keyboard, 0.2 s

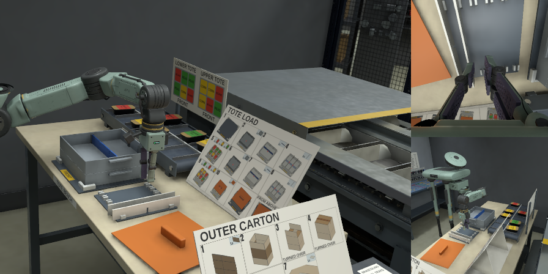R -113 631 1366, -1 100 1, -43 -1 90, 18. Base. Camera 1549, 3 34 94, 100 -9 0

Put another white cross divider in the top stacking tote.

> d10 f11 s14 q5
